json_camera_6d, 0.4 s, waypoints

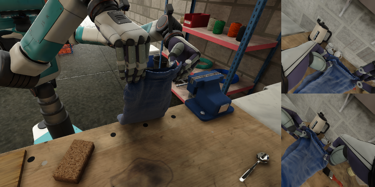R -7 -44 334, 13 88 45, 69 25 -68, 0, tips 17 40 123, 21 55 121, 4 51 123, -12 48 120, -28 50 106. L 93 -56 381, -50 73 -47, -87 -40 30, 0, tips 16 -40 123, 22 -54 121, 3 -49 124, -13 -47 119, -28 -50 106. Camera 566, 2 -81 -58
{"right": {"position": [-0.007, -0.044, 0.334], "rotation": [0.717, -0.394, 0.574, 0.685, 0.250, -0.684], "gripper": 0.000, "thumb": [0.017, 0.040, 0.123], "index": [0.021, 0.055, 0.121], "middle": [0.004, 0.051, 0.123], "ring": [-0.012, 0.048, 0.120], "little": [-0.028, 0.050, 0.106]}, "left": {"position": [0.093, -0.056, 0.381], "rotation": [-0.033, -0.555, -0.831, -0.866, -0.400, 0.301], "gripper": 0.000, "thumb": [0.016, -0.040, 0.123], "index": [0.022, -0.054, 0.121], "middle": [0.003, -0.049, 0.124], "ring": [-0.013, -0.047, 0.119], "little": [-0.028, -0.050, 0.106]}}

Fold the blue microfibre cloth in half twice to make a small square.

{"right": {"position": [-0.005, -0.012, 0.348], "rotation": [0.729, -0.385, 0.565, 0.668, 0.225, -0.709], "gripper": 0.000, "thumb": [0.022, 0.078, 0.098], "index": [0.019, 0.031, 0.110], "middle": [0.005, 0.039, 0.117], "ring": [-0.012, 0.048, 0.120], "little": [-0.028, 0.050, 0.106]}, "left": {"position": [0.096, -0.023, 0.390], "rotation": [-0.309, -0.562, -0.767, -0.841, -0.215, 0.497], "gripper": 0.000, "thumb": [0.021, -0.079, 0.098], "index": [0.018, -0.030, 0.109], "middle": [0.006, -0.035, 0.116], "ring": [-0.013, -0.048, 0.119], "little": [-0.028, -0.049, 0.107]}}
